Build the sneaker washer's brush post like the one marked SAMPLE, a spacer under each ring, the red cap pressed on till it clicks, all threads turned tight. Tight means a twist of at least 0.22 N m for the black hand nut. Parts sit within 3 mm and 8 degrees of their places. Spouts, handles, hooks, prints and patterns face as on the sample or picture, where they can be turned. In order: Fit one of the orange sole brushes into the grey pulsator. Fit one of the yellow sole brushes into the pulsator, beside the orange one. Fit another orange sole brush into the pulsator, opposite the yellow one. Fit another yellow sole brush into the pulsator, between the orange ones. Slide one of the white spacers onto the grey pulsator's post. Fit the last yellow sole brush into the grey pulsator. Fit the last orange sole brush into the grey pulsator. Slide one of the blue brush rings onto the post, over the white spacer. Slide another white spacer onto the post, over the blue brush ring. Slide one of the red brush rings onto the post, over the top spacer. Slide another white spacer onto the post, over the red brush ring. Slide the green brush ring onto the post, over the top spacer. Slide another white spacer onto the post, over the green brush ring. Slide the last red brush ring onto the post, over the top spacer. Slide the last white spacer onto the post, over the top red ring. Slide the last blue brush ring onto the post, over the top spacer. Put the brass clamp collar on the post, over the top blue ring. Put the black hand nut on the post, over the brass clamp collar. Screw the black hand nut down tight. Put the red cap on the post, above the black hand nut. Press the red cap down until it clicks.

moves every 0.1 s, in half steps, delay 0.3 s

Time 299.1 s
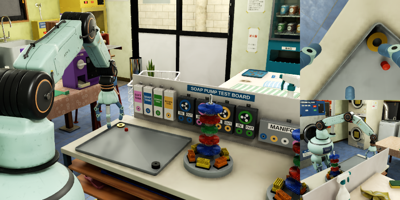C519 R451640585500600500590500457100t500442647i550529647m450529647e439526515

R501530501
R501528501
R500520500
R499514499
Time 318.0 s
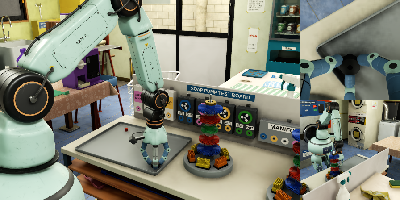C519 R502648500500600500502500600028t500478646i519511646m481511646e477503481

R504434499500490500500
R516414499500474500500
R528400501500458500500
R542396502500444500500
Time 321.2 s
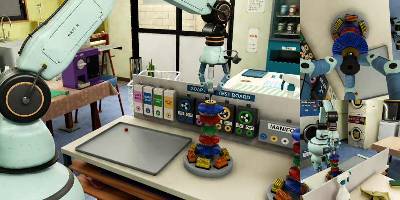C519 R552579501500600500401500484028t500478646i519511646m481511646e478490463

hold
R497484500
R497466500
R497456500
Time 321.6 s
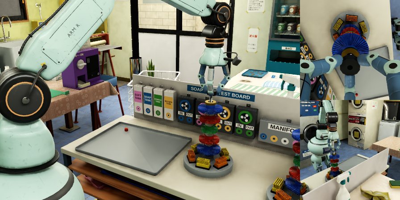C519 R552580501500600500401500484027t500478646i519511646m481510646e478490463

R499456499
R499460499
R497468500
R499482499
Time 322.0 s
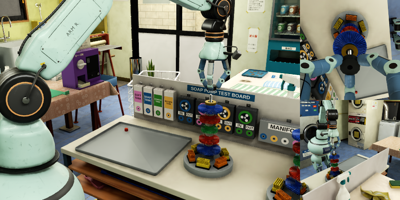C519 R551574501500600500401500484028t500478646i519511646m481511646e476488463

R500494500
hold
hold
R503520500
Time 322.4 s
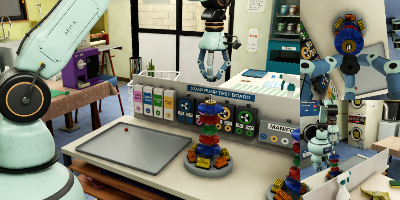C519 R551567501500600500401500484028t500478646i519511646m481510646e475487462

R504542502
R504548502
R503542500
R500532500
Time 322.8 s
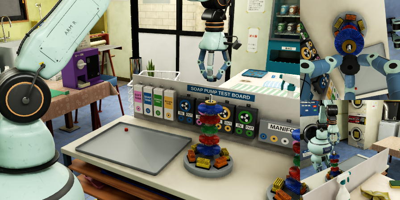C519 R551568501500600500401500484028t500478646i519511646m481510646e475487462

R500522500
R500516500
R500512500
hold
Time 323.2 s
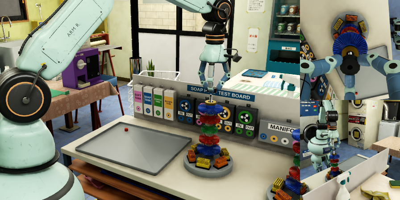C519 R552577501500600500401500484028t500478646i519511646m481510646e477490463

hold
R497484500
R497466500
R497456500
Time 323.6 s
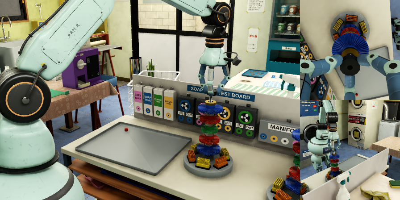C519 R552580501500600500401500484027t500478646i519510646m481510646e478490463

R499456499
R499460499
R497468500
R499482499
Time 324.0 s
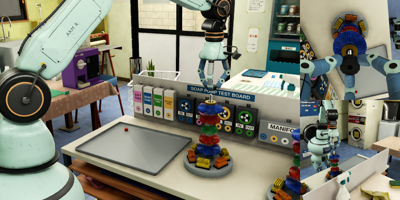C519 R551574501500600500401500484028t500478646i519511646m481510646e476488463

hold
R500500500
hold
R501504501
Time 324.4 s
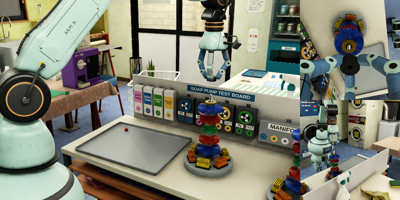C519 R551567501500600500401500484028t500478646i519511646m481510646e475487462

R503520503
R504540502
R503546500
R501544501i493497498
R499534501
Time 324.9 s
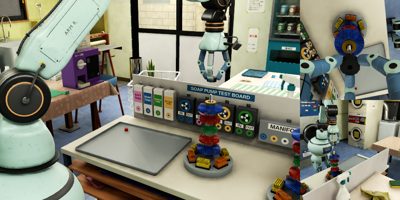C519 R551569501500600500401500484028t500478646i519511646m481510646e475487462

R500522500
R500514500
R500510500
R500506500
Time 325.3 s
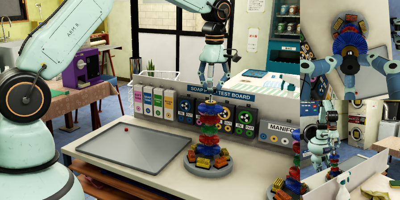C519 R552578501500600500401500484028t500478646i519511646m481510646e477489463

hold
hold
R501514499500494500500
R501522499500490500500
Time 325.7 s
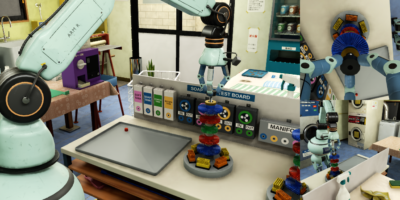C519 R552580501500600500401500484028t500479646i519511646m481511646e478490463

R501522499t500504499i495496498m507496497
R501516499500502500500i494495497m508496496
R500508500500526500500t500505498m509495496
R501502499500554500500
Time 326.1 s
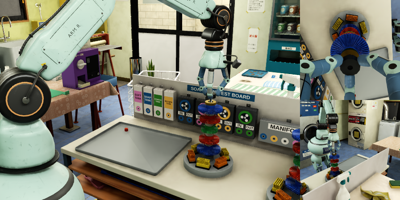C519 R552583501500600500402500480028t500479646i518512646m480511646e478491464

R501502499500584500500
R501502499500604500500
R501500499500614500500
R501502499499616499500
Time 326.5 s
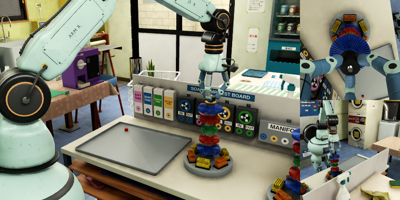C519 R551585501500600500400500500028t500479646i519511646m481512646e479491464

R501502499497616500500
R500500500499618501500
R503500500500616500500
R501500499500616500500i491497497m506493497
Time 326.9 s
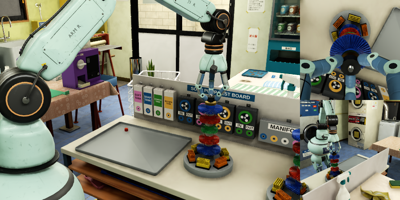C519 R552585501500600500432500573028t500479646i519511646m481512646e479491464

R501500499500614500500
R501502499500614500500
R503500500499616499500
R503500500499616499500
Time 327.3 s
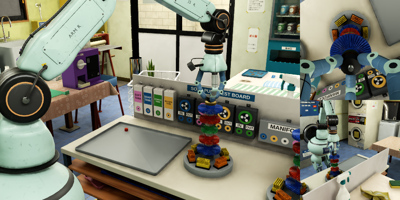C519 R551585501500600500514500599028t500479646i520510646m482512646e479491464

R501502499500616500500
R501500499500618500500
R501500499499616501500
R501500499500616500500
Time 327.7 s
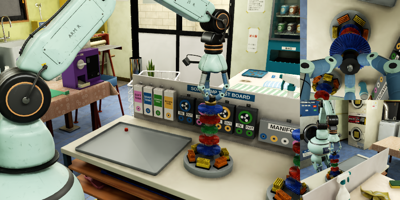C519 R551585502501600500585500553028t500478646i520510646m482510646e479491464

R501500499499616499500
R501500499499618499500
R501500499500616500500
R501500499500616500500i493499497m507496497
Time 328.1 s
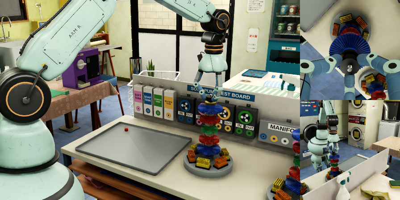C519 R551585502500600500595500469028t500478646i519510646m481510646e479491464

R500500500500614500500
R500500500500614500500
R501500499499616501500
R501500499499612501500
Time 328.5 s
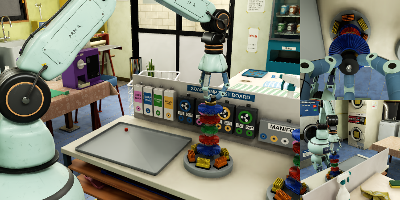C519 R551585501500600500536500407028t500477646i518510646m481509646e479491464

R500500500499592499500
R500500500499570499500i494497498m508496496
R500500500500538500500t500505498i496497498m507496497
Rt500504499i497498499m506497498
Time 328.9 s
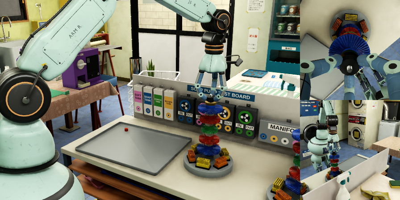C519 R551585501499600500452500412028t500478646i518511646m480510646e479491464

R501500499
hold
Rt500503499m504497498
Rt500501500i499499500m502499500
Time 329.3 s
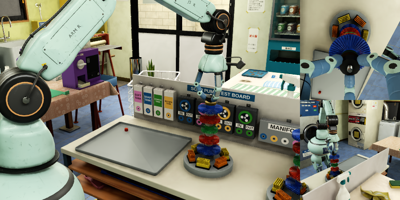C519 R551585502500600500426500433028t500478646i519511646m480511646e479491464

R500500500500492500500t500499500i501500500m499500500
R500500500500472500500t500497500i503502500m497502500
R500500500500448500500t500496500i504502500
R500500500500420500500i503501500
R500500500500398500500i502501500m499501500
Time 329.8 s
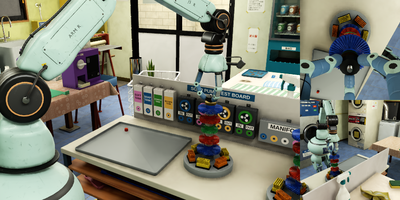C519 R551585501500600500430500429030t500477647i520511646m479511647e479491464

R500500500500386500500t500499500m499501500
R500500500500386500500t500499500i501501500
R500500500501384501500
R500500500501384501500
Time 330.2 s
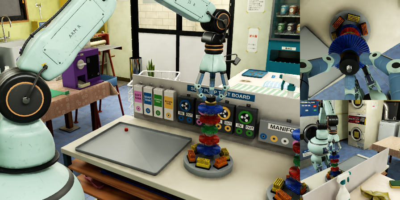C519 R552585501500600500488500401037t500474647i523513646m477513647e479491464

R500500500500384500500
R500500500501384499500
R500500500501384501500
R500500500501386501500
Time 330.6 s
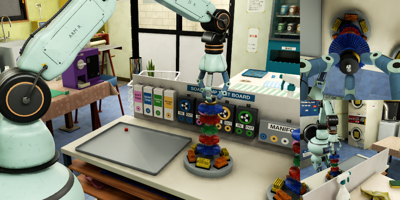C519 R552585501500600500569500427039t500473647i524514646m476513647e479491464

R500500500500384500500
R500500500500386500500
R500500500500386500500
R500500500501384501500
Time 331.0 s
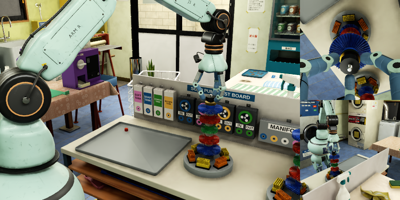C519 R551585501500600500600500507039t500473647i524514646m476513647e479491464

R500500500501384501500
R500500500501386499500
R500500500501384499500
R500498500500384500500
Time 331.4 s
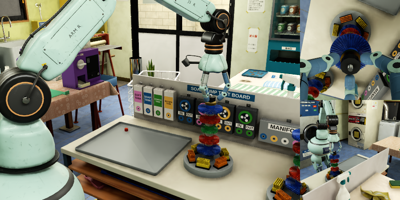C519 R551585501500600500559500581039t500473647i524514646m476513647e479491464

R500500500500382500500
R500500500500384500500
R500500500500386500500
R500500500500386500500m501500500
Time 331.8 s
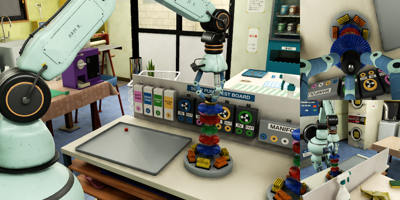C519 R551585501500600500474500597039t500473647i524514646m476513647e479491464

R500500500500384500500t500504499i496498499m505497498
R500500500500390500500t500505500i497498500m504498500
R500500500501408501500i497498500m504498500
R500500500501434501500t500504501i497498501m499501501
